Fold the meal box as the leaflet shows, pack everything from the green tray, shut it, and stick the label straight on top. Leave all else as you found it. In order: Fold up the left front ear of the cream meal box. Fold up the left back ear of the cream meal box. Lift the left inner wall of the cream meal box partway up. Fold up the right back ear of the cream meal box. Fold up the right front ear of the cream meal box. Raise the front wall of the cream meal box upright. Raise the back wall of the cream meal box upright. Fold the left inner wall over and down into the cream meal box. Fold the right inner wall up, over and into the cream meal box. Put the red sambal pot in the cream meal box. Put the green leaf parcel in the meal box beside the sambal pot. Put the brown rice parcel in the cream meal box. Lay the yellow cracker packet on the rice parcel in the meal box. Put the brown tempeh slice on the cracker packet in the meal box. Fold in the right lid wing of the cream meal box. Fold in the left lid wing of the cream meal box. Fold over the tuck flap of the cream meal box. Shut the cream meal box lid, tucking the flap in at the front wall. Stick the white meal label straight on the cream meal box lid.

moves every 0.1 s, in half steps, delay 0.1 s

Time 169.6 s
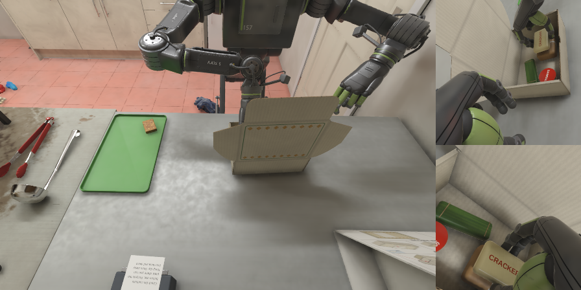C551 R531633368499600506508506400044t515516624i524574625m507575625r490543556l478542551e453578408 L593604376499600497582502557036t515479625i524428625m506428625r490460566l479461559e663577442

R498510501
hold
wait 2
Rt501505500i500498500m500498500
Rt500499500i500500501m500499500
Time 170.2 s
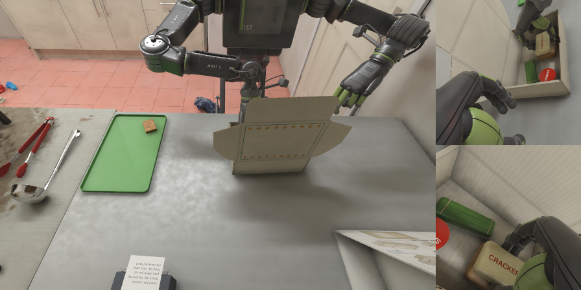C551 R531635368499600505508505400044t516516624i524574625m507575625r490543556l478542551e453580408 L593604376499600497582502557036t515479625i524428625m506428625r490460566l479461559e663577442

Rt500498500i500502500m500502500
Rt500496500i500504500m500505500
Rt500497500i500504499
Ri500504500m500504500
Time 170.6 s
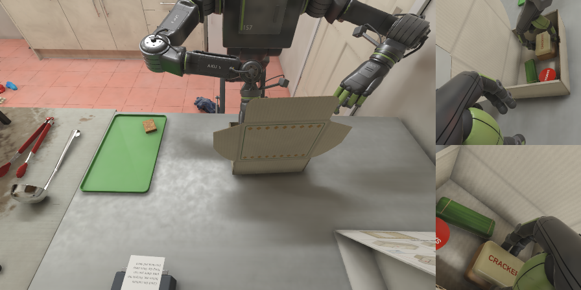C551 R531635368499600505508505400050t516512625i524577626m507578625r490543556l478542551e453580408 L593604376499600497582502557036t515479625i524428625m506428625r490460566l479461559e663577442

Rt499500500i500503500r500497503l500499501
Rm500502500r500498506l501498505
Rr500499504l500498504
Rt500501500r500500507l501499506
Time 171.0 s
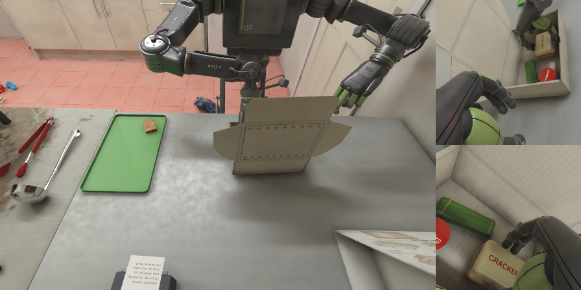C551 R531635368499600505508505400054t515511625i524581625m507581625r490540560l478540554e453580408 L593604376499600497582502557036t515479625i524428625m506428625r490460566l479461559e663577442

R497488502e500488497
R497472502l501499504
R498452501r500500502l500500502
R498438501l500500501
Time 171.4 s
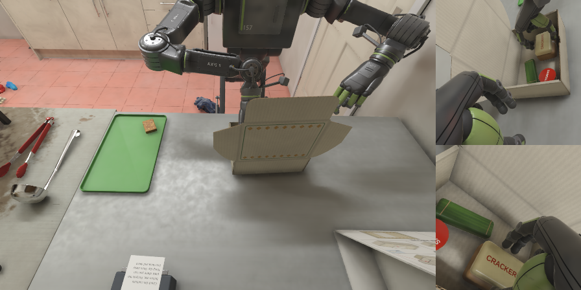C551 R530631368499600505508505400054t515512625i524581625m507581625r490540565l479539559e452576408 L593604376499600497582502557036t515479625i524428625m506428625r490460566l479461559e663577442

R474432502497502500500
R432434504494502499500
R398442508492512499500e419464542
R383458519494526499500
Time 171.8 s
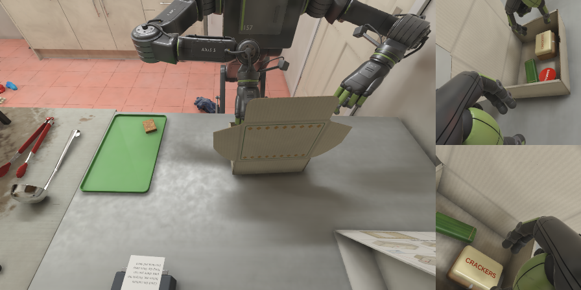C551 R521618368500600502506502400054t515512625i524581625m507581625r490540566l479539560e441569413 L593604376499600498582502557036t515479625i524428625m506428625r490460566l479461559e663577442

R384474526497540500500
R390488531500552500500
R393496534501560502500
R394500536501560502500
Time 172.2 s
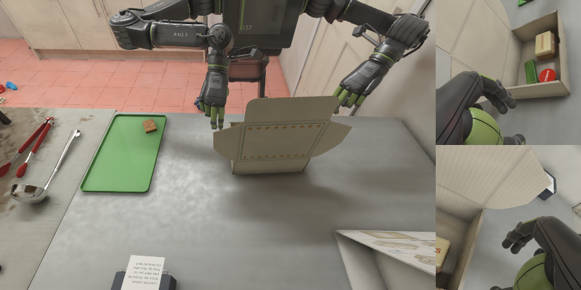C551 R499613373501600500479500402054t515512625i524581625m507581625r490540566l479539560e430568421 L593604376499600497582502557036t515479625i524428625m506428625r490460566l479461559e663577442

R393500534500562500500e457492546
R393500534500562500500
R393498534501560502500
R393498534503560500500
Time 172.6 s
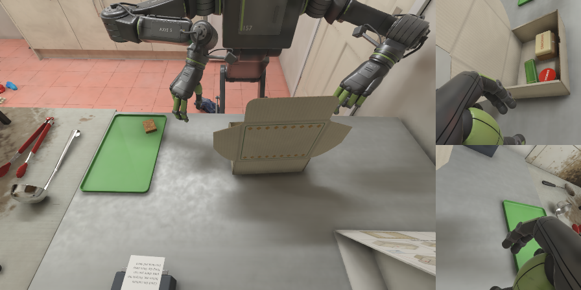C551 R474613381500600499434500425054t515512625i524581625m507581625r490540566l479539560e419567434 L593604376499600497582502557036t515479625i524428625m506428625r490460566l479461559e663577442

R391506535500556500500
R390522537500546500500
R394540536501530502500
R405556530501514502500
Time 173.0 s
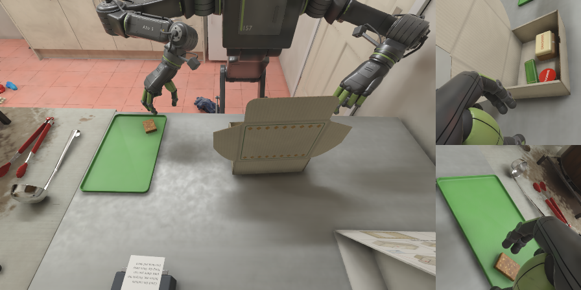C551 R450616388501600500411500454054t515512625i524581625m507581625r490540566l479539560e411568450 L593604376499600497582502557036t515479625i524428625m506428625r490460566l479461559e663577442

R425564524
R455566517
R479548509
R492522503
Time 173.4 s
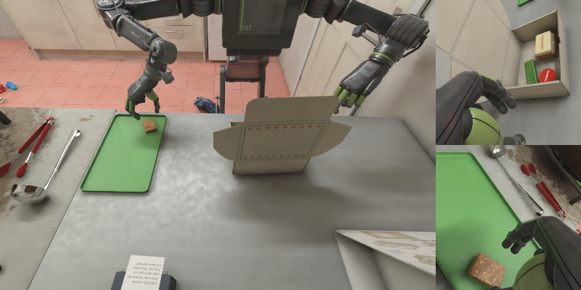C551 R437628392500600500410500457054t515512625i524581625m507581625r490540566l479539560e408569459 L593604376499600497582502557036t515479625i524428625m506428625r490460566l479461559e662577442

hold
hold
hold
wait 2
R504496502
